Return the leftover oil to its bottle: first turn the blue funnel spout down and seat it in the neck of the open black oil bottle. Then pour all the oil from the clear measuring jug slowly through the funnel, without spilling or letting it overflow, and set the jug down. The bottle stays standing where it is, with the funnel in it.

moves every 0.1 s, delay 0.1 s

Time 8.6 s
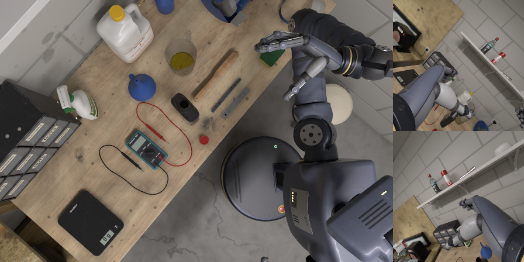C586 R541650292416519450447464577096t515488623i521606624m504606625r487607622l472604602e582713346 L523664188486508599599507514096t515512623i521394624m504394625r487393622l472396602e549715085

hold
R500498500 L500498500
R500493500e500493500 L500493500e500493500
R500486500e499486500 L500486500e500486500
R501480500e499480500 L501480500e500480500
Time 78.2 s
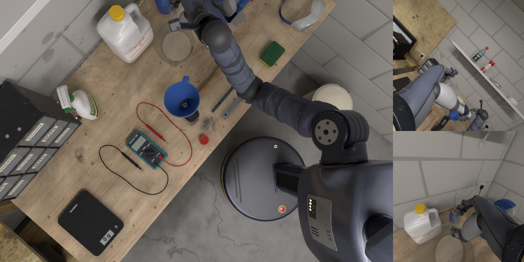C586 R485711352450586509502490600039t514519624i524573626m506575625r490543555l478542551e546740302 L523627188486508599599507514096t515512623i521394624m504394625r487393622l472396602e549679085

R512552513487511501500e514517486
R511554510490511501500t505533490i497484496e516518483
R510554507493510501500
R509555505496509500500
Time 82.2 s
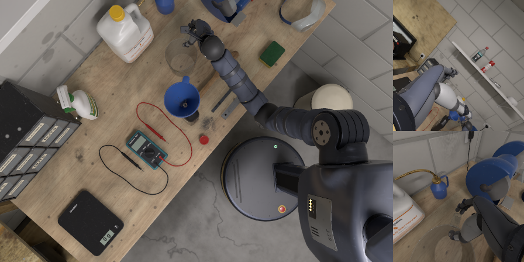C586 R494769359449586504530514594054t516512624i523580626m506581625r490542558l478541552e564758282 L523627188486508599599507514096t515512623i521394624m504394625r487393622l472396602e549679085

Rt500499500i501502500m500501500r500498504l500500503
R500497500t499494500i501507500m500507500
R500493500r500500502
R501486500t500496500r500500502l501500501
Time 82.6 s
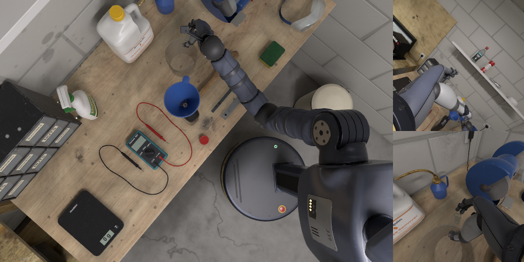C586 R494769359449586504530514594057t515511625i524583626m507583625r490539563l478540557e564758282 L523627188486508599599507514096t515512623i521394624m504394625r487393622l472396602e549679085

R501479500
R500470500r500501501l500500501
R499463500500499500500r500501501l500499501
R500459501
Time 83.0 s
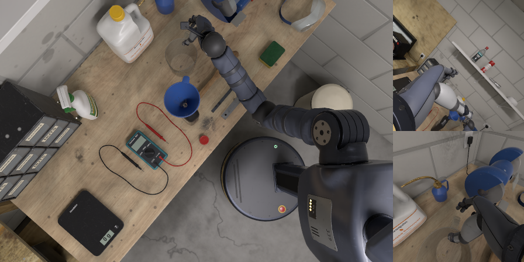C586 R494762359449586504530514594066t515507625i524587626m507587625r490539565l479540558e561756284 L523627188486508599599507514096t515512623i521394624m504394625r487393622l472396602e549679085

R500458500
R500464500
R501473500
R501484500
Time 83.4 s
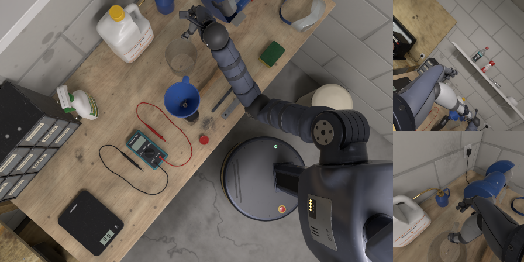C586 R494743359449586503529514595066t515506624i524587626m507588625r490540566l478539559e554751290 L523627188486508599599507514096t515512623i521394624m504394625r487393622l472396602e549679085

hold
hold
hold
hold
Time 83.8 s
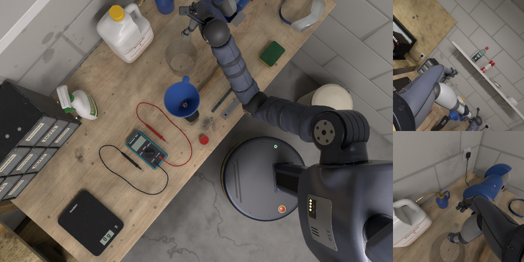C586 R494739359449586503529514595066t515506624i524587626m507588625r490540566l478539559e552750291 L523627188486508599599507514096t515512623i521394624m504394625r487393622l472396602e549679085

R500500500
hold
hold
hold
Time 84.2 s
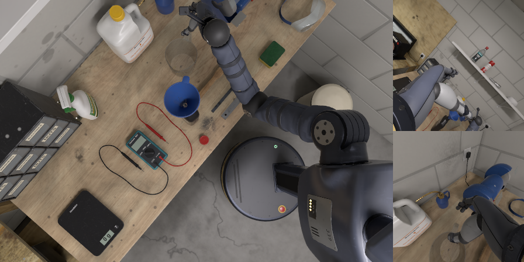C586 R494739359449586503529514595066t515506624i524587626m507588625r490540566l478539559e552750291 L523627188486508599599507514096t515512623i521394624m504394625r487393622l472396602e549679085

hold
hold
hold
hold
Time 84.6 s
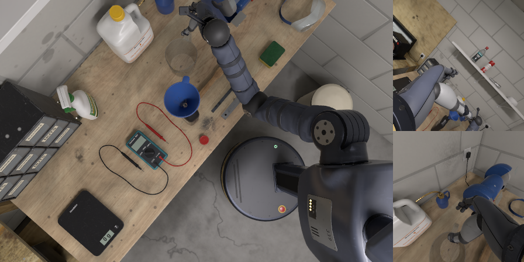C586 R494739359449586503529514595066t515506624i524587626m507588625r490540566l478539559e552750291 L523627188486508599599507514096t515512623i521394624m504394625r487393622l472396602e549679085

hold
hold
hold
hold
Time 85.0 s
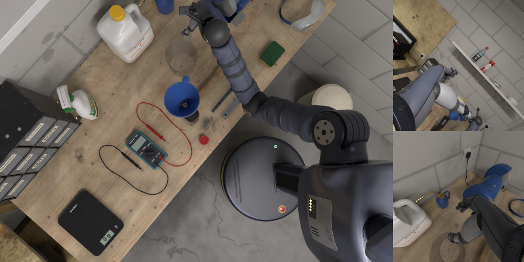C586 R494739359449586503529514595066t515506624i524587626m507588625r490540566l478539559e552750291 L523627188486508599599507514096t515512623i521394624m504394625r487393622l472396602e549679085

hold
hold
hold
hold
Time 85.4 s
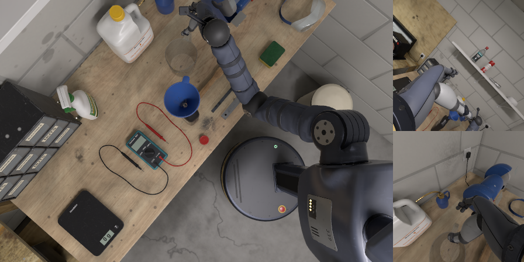C586 R494739359449586503529514595066t515506624i524587626m507588625r490540566l478539559e552750291 L523627188486508599599507514096t515512623i521394624m504394625r487393622l472396602e549679085

hold
hold
hold
hold
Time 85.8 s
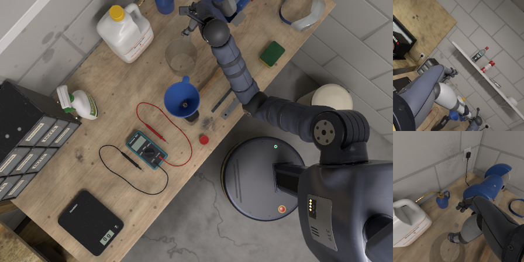C586 R494739359449586503529514595066t515506624i524587626m507588625r490540566l478539559e552750291 L523627188486508599599507514096t515512623i521394624m504394625r487393622l472396602e549679085

done
